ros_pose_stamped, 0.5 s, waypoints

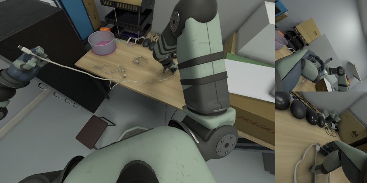R 472 -385 763, 8 -1 -100, 1 -100 1, 51, tips 13 7 104, 17 71 106, 2 71 105, -10 72 102. L 406 171 1104, -44 -82 38, -88 47 -1, 0, tips 14 -31 91, 17 -43 92, 5 -37 53, -8 -37 47. Camera 114 -19 1283, 45 -16 -88, -33 -94 0
right_pose: {position: {x: 0.4725, y: -0.3846, z: 0.7626}, orientation: {x: 0.999, y: 0.007, z: 0.038, w: 0.005}}
right_gripper: {position: 0.0514}
right_thumb: {thumb_x: 0.0127, thumb_y: 0.0070, thumb_z: 0.1044}
right_index: {index_x: 0.0173, index_y: 0.0713, index_z: 0.1055}
right_middle: {middle_x: 0.0024, middle_y: 0.0706, middle_z: 0.1052}
right_ring: {ring_x: -0.0101, ring_y: 0.0716, ring_z: 0.1023}
left_pose: {position: {x: 0.4059, y: 0.1705, z: 1.1038}, orientation: {x: 0.285, y: -0.481, z: 0.430, w: 0.709}}
left_gripper: {position: 0.0000}
left_thumb: {thumb_x: 0.0140, thumb_y: -0.0307, thumb_z: 0.0908}
left_index: {index_x: 0.0166, index_y: -0.0433, index_z: 0.0922}
left_middle: {middle_x: 0.0052, middle_y: -0.0375, middle_z: 0.0526}
left_ring: {ring_x: -0.0083, ring_y: -0.0366, ring_z: 0.0470}

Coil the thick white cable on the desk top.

right_pose: {position: {x: 0.4733, y: -0.3809, z: 0.7614}, orientation: {x: 0.901, y: 0.432, z: 0.040, w: -0.018}}
right_gripper: {position: 0.0529}
right_thumb: {thumb_x: 0.0126, thumb_y: 0.0075, thumb_z: 0.1044}
right_index: {index_x: 0.0174, index_y: 0.0714, index_z: 0.1055}
right_middle: {middle_x: 0.0037, middle_y: 0.0731, middle_z: 0.1062}
right_ring: {ring_x: -0.0101, ring_y: 0.0718, ring_z: 0.1023}
left_pose: {position: {x: 0.4077, y: 0.1560, z: 1.0747}, orientation: {x: 0.278, y: -0.488, z: 0.417, w: 0.715}}
left_thumb: {thumb_x: 0.0151, thumb_y: -0.0390, thumb_z: 0.0867}
left_index: {index_x: 0.0174, index_y: -0.0354, index_z: 0.0874}
left_middle: {middle_x: 0.0052, middle_y: -0.0375, middle_z: 0.0525}
left_ring: {ring_x: -0.0083, ring_y: -0.0366, ring_z: 0.0471}
